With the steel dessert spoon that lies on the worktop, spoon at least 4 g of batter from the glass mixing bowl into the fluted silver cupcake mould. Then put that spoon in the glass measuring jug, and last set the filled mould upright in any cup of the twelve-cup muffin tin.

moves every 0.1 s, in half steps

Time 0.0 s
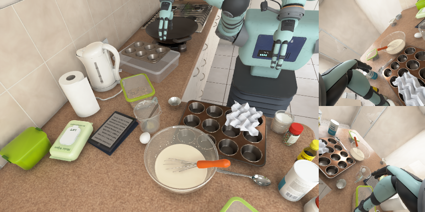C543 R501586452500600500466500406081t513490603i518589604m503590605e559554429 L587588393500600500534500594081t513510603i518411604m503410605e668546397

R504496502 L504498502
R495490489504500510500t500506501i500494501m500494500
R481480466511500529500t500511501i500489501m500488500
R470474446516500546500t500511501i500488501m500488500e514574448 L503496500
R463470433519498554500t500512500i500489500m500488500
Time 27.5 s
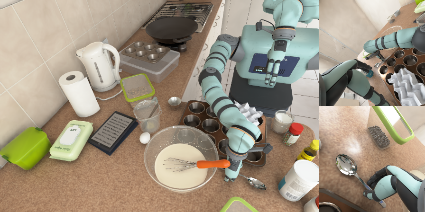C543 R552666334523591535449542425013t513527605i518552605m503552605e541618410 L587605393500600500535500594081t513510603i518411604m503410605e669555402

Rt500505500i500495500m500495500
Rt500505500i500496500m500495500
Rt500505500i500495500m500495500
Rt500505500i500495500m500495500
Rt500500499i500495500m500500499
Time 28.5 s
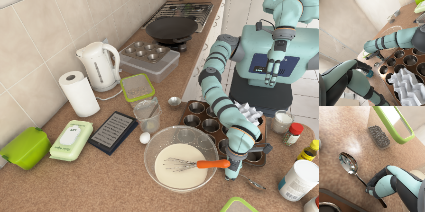C543 R552666334523591535449542425000t512535603i516543604m505546605e541618410 L587605393500600500535500594081t513510603i518411604m503410605e669555402

Rt505528485i500483491
hold
hold
R503494503
R503488503
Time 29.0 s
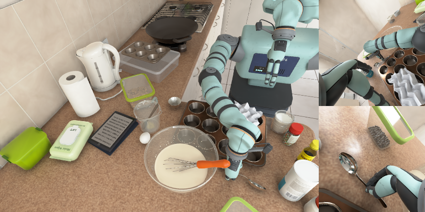C543 R552666334523591535449542425000t513535604i517544604m505546605e541618410 L587605393500600500535500594081t513510603i518411604m503410605e669555401

R503478503
R503468506
R504458513499502499500
R507452519
R508454520
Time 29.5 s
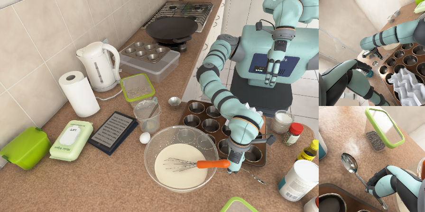C543 R552656336524591534449542425000t513535604i517544605m505545604e539614412 L587605393500600500535500594081t513510603i518411604m503410605e669555402

R509458521e491474508
R508468517
R505478511
R503488506
hold
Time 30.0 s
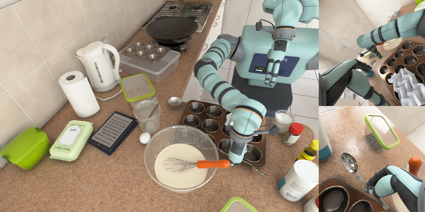C543 R554651339524591534449542425000t513535604i517544605m505545604e536609414 L587605393500600500535500594081t513510603i518411604m503410605e669555402

hold
R501492510501492504500
R501484518504484510500
R504476530507472519500
R505468540509462527500
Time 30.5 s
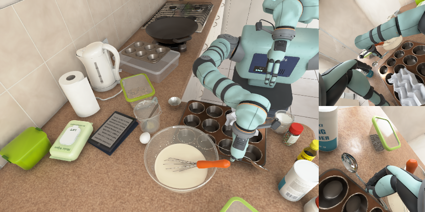C543 R553648343508591540457540419000t513535604i517544605m505545604e535607415 L587605393500600500535500594081t513510603i518411604m503410605e669555402

R503464547511456531500i499482490
R503462550511452531500
R503462550513452531500
R503462550513452531500
R502464548513452531500
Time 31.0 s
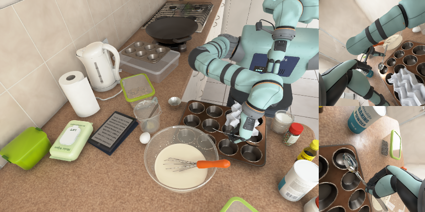C543 R552638356462582542485540409000t513535604i517544605m505545604e531600420 L587605393500600500535500594081t513510603i518411604m503410605e669555401

R499466545515452530500
R496470537519452529500
R491472528521452527500
R485476519523452525500
R480478511528452523500
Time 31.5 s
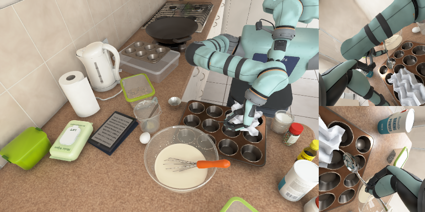C543 R547631363426560530512556418000t513535604i517544605m505545604e528596423 L587605394500600500535500594081t513510603i518417606m503410605e669555402

R474480502531452521500 Li499493498
R470484495532454519500
R468488484535456516500
R462492475539458515500t504527485i499481489m499492496
R460494469539460515500
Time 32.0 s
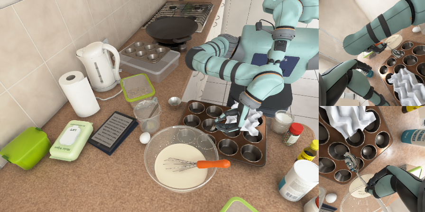C543 R537627358409540512530582451000t513535604i517544604m504544604e528600421 L587605393500600500535500594081t513511603i517411604m503410605e669555401

R458494465539460515500e519524479
R457494464542460515500e525516479
R457494466542460515500i498482490m501493497e526516478
R457494466542460515500e529524475
R456496465539460515500e529528475
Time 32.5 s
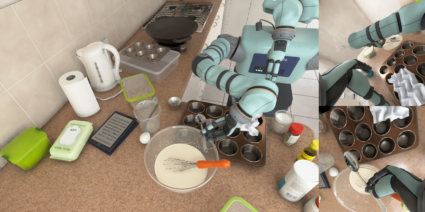C543 R524626347404528489528596499000t514535604i518544604m504545605e534605416 L587605393500600500535500594081t513511603i517411604m503410605e669555402

R453502462538458516500
R450508462536458515500
R453516465527462513500
R460520469515468510500
R472516480510478507500
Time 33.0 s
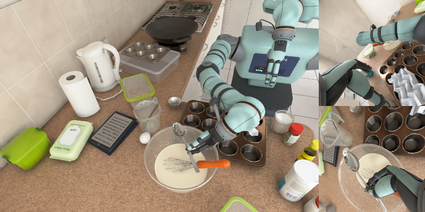C543 R511631336409523464512594531000t514535604i518544604m504545605e539612412 L587605393500600500535500594081t513511603i517411604m503410605e669555402

R483510488504486504500
hold
hold
R503496503
hold
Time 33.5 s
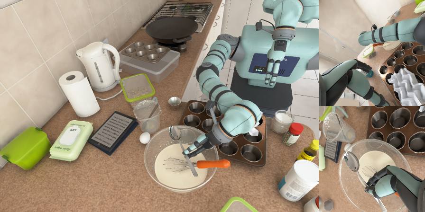C543 R510632334411523461510594532000t514535604i518544604m504545605e538613412 L587605393500600500535500594081t513511603i517411604m503410605e669555402

hold
hold
hold
R504496504
hold
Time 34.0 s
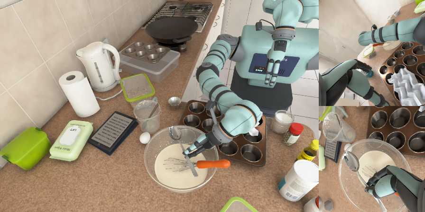C543 R510632334411522461510594532000t514535604i518544604m504545605e538613412 L587605393500600500535500594081t513511603i517411604m503410605e669555402

R504496504
hold
hold
R498510510479494487500
R494522514460490472500
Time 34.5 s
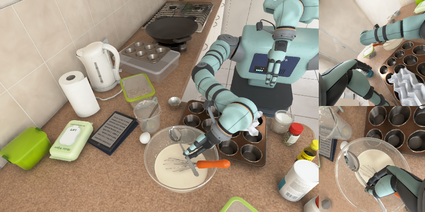C543 R510634335414524456515596522000t514535604i518544604m504545605e534614414 L587605393500600500535500594081t513511603i517411604m503410605e669555402

R488526520451490466500
R491528520447490465500t502527485m500492496
R497536520430490453500
R500540520418492446500e417584607
R501522516444494465500
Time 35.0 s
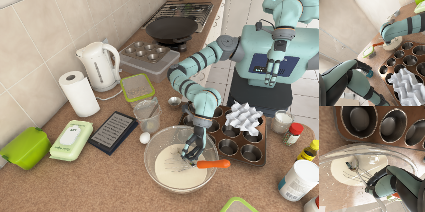C543 R508644339427523435552580470000t513535604i518544604m503544605e509629437 L587605394500600500535500594081t513511603i517411604m503410605e669555401

R503504509479496487500
R504498502
hold
hold
R501494501507502504500
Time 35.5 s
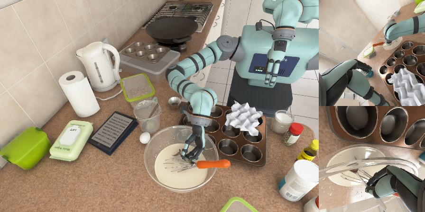C543 R509644339429522433554577467000t512535604i518544604m503545605e507632441 L587605393500600500535500594081t513511603i517411604m503410605e669555401

R502476493540504528500
R503456483577506551500
R513440479593506563500
R522438479593506563500
R519454491563506542500
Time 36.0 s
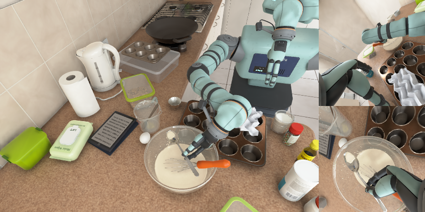C543 R510633334415525454511595530000t513535604i518544604m503545605e530616417 L587605393500600500535500594081t513511603i517411604m503410605e669555401

R511476503528504520500
R501492507508502509500
hold
hold
hold
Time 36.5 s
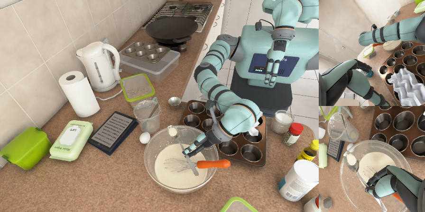C543 R510632335412523457507593536000t513535604i518544604m503545605e537614413 L587605393500600500535500594081t513511603i517411604m503410605e669555402

hold
R504496504
hold
hold
hold
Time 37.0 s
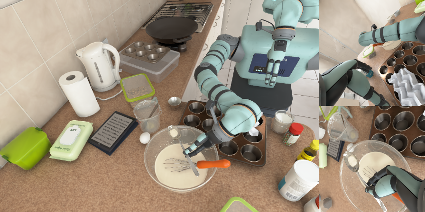C543 R510632335412523457507593536000t513535604i518544604m503545605e537614413 L587605393500600500535500594081t513511603i517411604m503410605e669555402

hold
hold
hold
hold
hold
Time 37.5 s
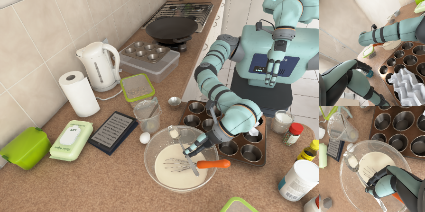C543 R510632335412523457507593536000t513535604i518544604m503545605e537614413 L587605393500600500535500594081t513511603i517411604m503410605e669555402

hold
hold
hold
hold
hold
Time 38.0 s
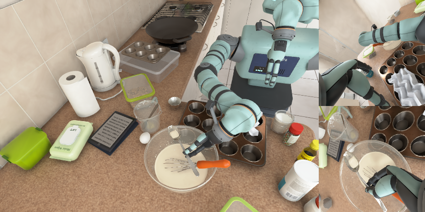C543 R510632335412523457507593536000t513535604i518544604m503545605e537614413 L587605393500600500535500594081t513511603i517411604m503410605e669555402

hold
Rt504526486i498481490
hold
hold
hold
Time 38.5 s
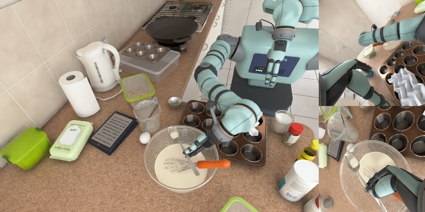C543 R510632335412523457507593536000t513535604i517544605m503544605e537614413 L587605393500600500535500594081t513511603i517411604m503410605e669555402

hold
hold
hold
hold
hold
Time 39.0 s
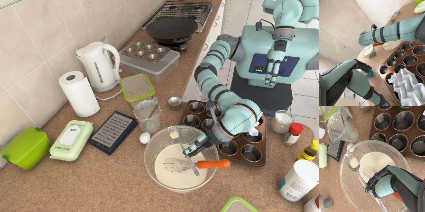C543 R510632335412523457507593536000t513535604i517544605m503544605e537614413 L587605393500600500535500594081t513511603i517411604m503410605e669555402

hold
hold
Rt502526486i498480489m501493496
hold
hold
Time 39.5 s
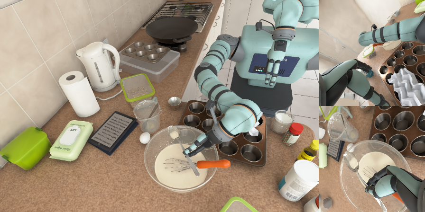C543 R510632335412523457507593536000t513535604i518544605m504544605e537614413 L587605393500600500535500594081t513511603i517411604m503410605e669555402

hold
hold
R501492513500502500500
R501488524500504500500
R498482544500510500500
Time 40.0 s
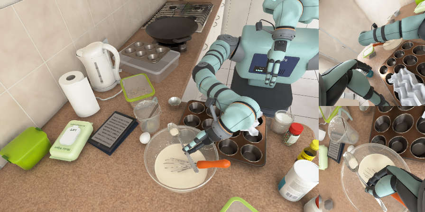C543 R510630338412523459507593536000t513535604i518544605m504545605e535614414 L587605393500600500535500594081t513511603i517411604m503410605e669555402

R496478562500516500500
R494478578500520500500e455474534
R492482590500524500500e452444548
R492488599500526500500e456426558
R492494602501528499500e465432559
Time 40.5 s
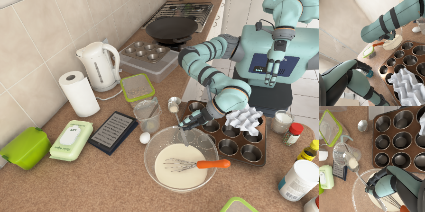C543 R507627361405522477513594533000t513535604i518544605m504545605e522602426 L587605393500600500535500594081t513511603i517411604m503410605e669555402

R491496600501528499500e472442557 Le500502497
R489498599500528497500e480442555
R491504597500528497500
R491512592501526499500
R492530582501524499500
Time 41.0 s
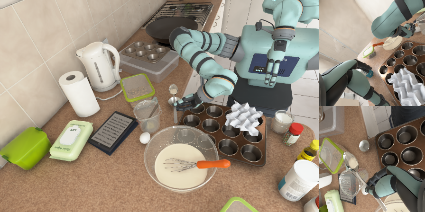C543 R504630387403522499521594528000t513535604i518544605m504545605e514589443 L587605393500600500535500594081t513511603i517411604m503410605e669555402

R494546569500520500500
R496556556500516500500
R496560548501514499500
R498556541500512497500
R499546534499510499500
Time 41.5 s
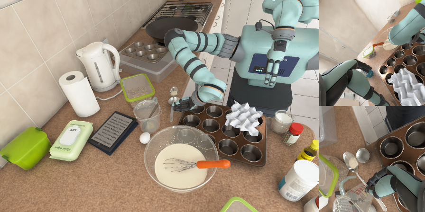C543 R502646401403523512525593525000t513535604i518544605m504545605e509593449 L587605393500600500535500594081t513511603i517411604m503410605e669555402

R501530524500508500500
R502516514
R503504509
hold
hold
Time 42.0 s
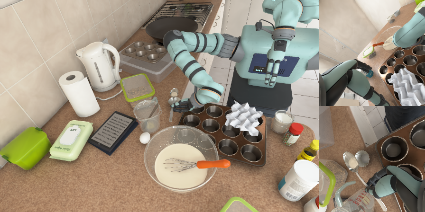C543 R502649404404523514526593525000t513535604i518544605m504545605e507594450 L587605393500600500535500594081t513511603i517411604m503410605e669555402

R503496500
R503496500497500500500
R504492499487500501500
R503486497474502502500
R503478497459502503500
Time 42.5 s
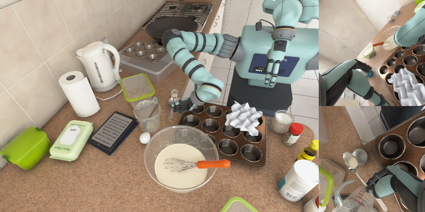C543 R502648403404524512525596511000t513535604i518544605m504545605e506594453 L587605393500600500535500594081t513511603i517411604m503410605e669555402

R504474499449500504500
R504472504446498504500
R504470510445498503500
R505468517443498504500
R507468521446498504500
